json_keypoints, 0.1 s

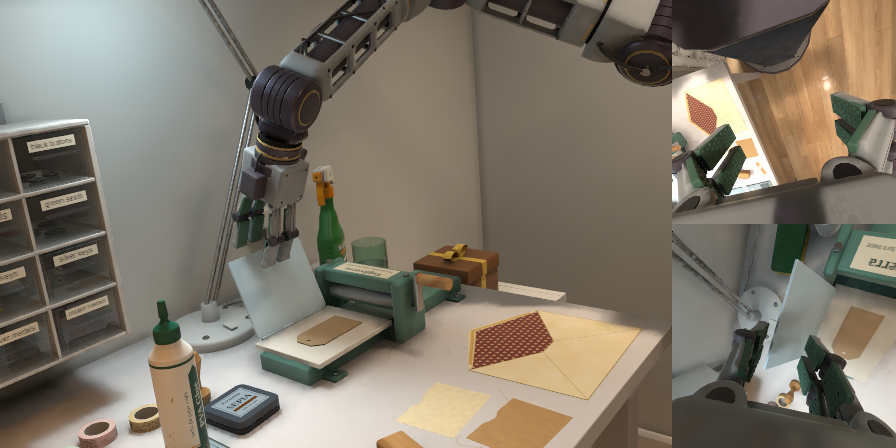R 566 -658 173, 0 -39 -92, -1 92 -39, 50. L 352 -1 321, 0 0 -100, 0 100 0, 112. Camera 1187 75 444, -71 -66 -26, -66 75 -11
{"right": {"points": [565.9, -611.4, 283.3, 566.4, -690.5, 186.5, 565.9, -626.0, 159.2]}, "left": {"points": [352.3, -1.2, 440.7, 352.1, 64.9, 320.8, 352.0, -67.1, 320.6]}}

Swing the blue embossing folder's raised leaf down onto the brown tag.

{"right": {"points": [565.7, -615.0, 278.1, 566.1, -694.1, 181.3, 565.6, -629.6, 154.0]}, "left": {"points": [352.2, -1.2, 440.7, 352.0, 64.8, 320.7, 352.0, -67.2, 320.6]}}
